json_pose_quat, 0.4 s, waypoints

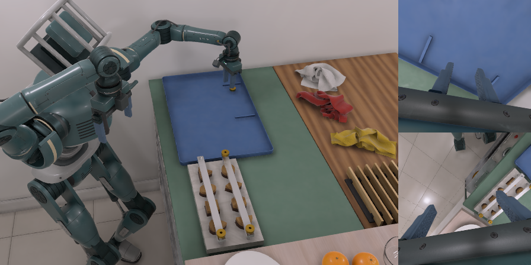R 325 -136 443, 0 0 -100, 0 100 0, 110. L 350 594 127, 0 -1 -100, -84 54 0, 41. Base. Camera 940 -816 1239, -34 65 -68, 88 47 0
{"right": {"position": [0.325, -0.136, 0.443], "rotation": [0.000, 0.000, -1.000, 0.000], "gripper": 0.110}, "left": {"position": [0.350, 0.594, 0.127], "rotation": [0.002, 0.480, -0.877, 0.003], "gripper": 0.041}, "base": [0.000, 0.000, 0.000]}

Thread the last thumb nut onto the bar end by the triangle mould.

{"left": {"position": [0.333, 0.677, 0.103], "rotation": [0.001, 0.707, -0.707, 0.004]}}
